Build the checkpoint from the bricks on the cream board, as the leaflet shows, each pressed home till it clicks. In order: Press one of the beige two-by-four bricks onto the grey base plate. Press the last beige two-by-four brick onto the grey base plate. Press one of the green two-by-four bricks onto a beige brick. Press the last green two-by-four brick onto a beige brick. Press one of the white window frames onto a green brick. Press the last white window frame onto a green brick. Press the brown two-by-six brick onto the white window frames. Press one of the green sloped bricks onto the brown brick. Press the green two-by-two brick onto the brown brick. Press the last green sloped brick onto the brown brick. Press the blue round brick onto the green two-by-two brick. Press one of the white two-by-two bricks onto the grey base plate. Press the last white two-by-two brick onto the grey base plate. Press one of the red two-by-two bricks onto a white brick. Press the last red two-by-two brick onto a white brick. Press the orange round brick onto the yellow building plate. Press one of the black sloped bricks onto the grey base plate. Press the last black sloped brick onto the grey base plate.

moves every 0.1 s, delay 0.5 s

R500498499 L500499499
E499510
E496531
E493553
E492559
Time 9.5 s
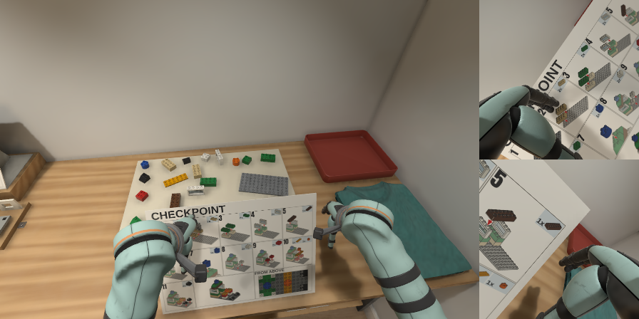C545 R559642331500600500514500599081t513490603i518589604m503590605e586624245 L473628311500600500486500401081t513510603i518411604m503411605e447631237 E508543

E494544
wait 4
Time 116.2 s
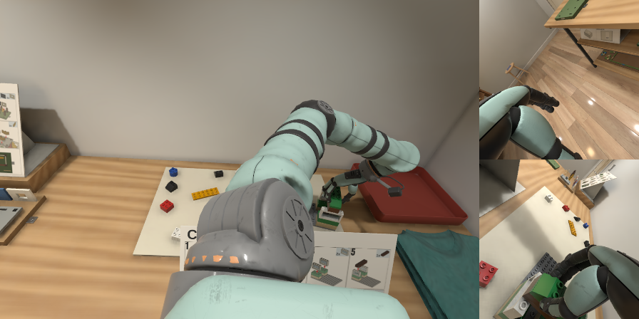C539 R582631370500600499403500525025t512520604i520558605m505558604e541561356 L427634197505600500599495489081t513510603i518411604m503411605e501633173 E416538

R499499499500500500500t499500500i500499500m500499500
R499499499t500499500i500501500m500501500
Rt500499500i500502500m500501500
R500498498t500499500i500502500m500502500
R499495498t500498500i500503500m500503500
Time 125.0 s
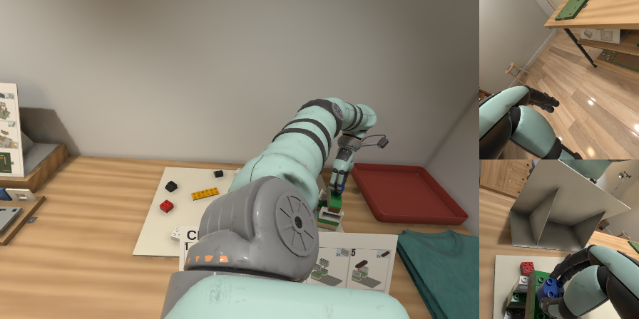C540 R584623376514598485429500429025t513520604i520557605m505558605e543558353 L426633197505600499599495489081t513510603i518411604m503411605e500633172 E416538

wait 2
R500500498501500501500
R500502498501501502500
R500503498501501502500
R499503499
R499501499
hold
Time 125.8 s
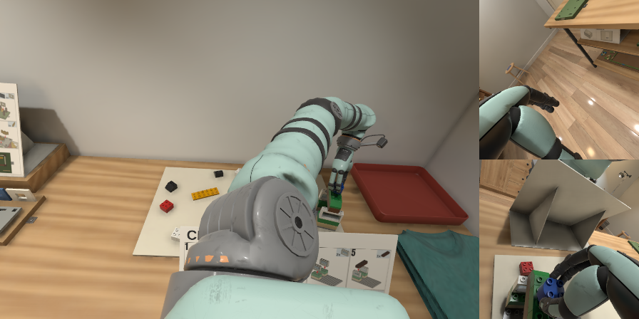C540 R583623376514598485429500429025t513520604i520557605m505558605e543558354 L426633197505600499599495489081t513510603i518411604m503411605e501633172 E416538

hold
R499502499t501518495i499491497m500490496
R499505499t502529490i498485495m500484494
R499508499t503534486i498483494m499482492
R499509499
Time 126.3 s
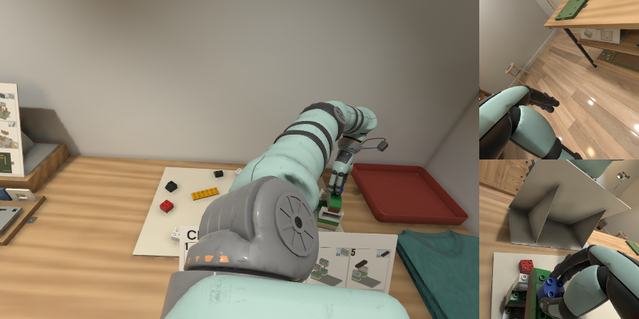C539 R584625376512598486429499430025t513520604i520557605m505558605e545560353 L426633197505600500599495489081t513510603i518411604m503411605e501633173 E416538

R499507499t503535485m499483493
Rt504535485
hold
hold
R499502499t502527490i497489496m499487495
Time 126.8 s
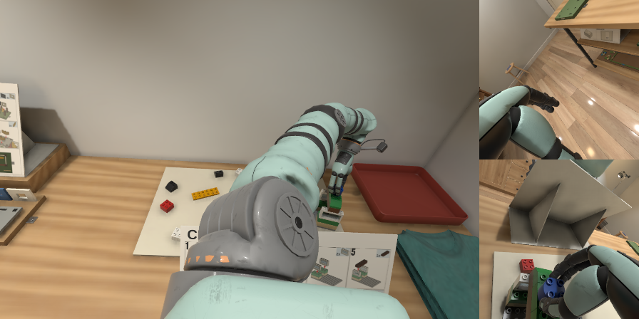C539 R584627376512598486429499430024t513520604i521555605m505557604e546561353 L427633197505600500599495489081t513510603i518411604m503411605e501633173 E416538

R499499499500500500500t500510498i499496499m500495499
R499499499t500499500i500501500m500501500
R499498499t500499500
Rt500498500i500501500m500501500
R499496498t500498500i500502500m500502500
R497487500t500494500i500505500m500505500
